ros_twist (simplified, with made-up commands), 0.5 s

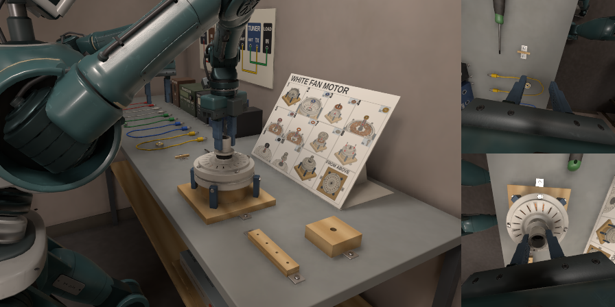R 412 -17 154, 1 0 -100, 96 29 1, 32. L 354 328 200, -1 1 -100, -100 5 1, 46. Base. Camera 50 -731 436, 44 82 -36, 88 -47 0

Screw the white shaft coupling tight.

right_twist: {linear: {x: 0.001, y: 0.001, z: 0.000}, angular: {x: 0.00, y: 0.00, z: -0.02}}
right_gripper: {position: 0.044}
left_twist: {linear: {x: 0.000, y: 0.000, z: 0.000}, angular: {x: 0.00, y: 0.00, z: 0.00}}
left_gripper: {position: 0.046}
cmd_vel: {linear: {x: 0.000, y: 0.000}, angular: {z: 0.000}}
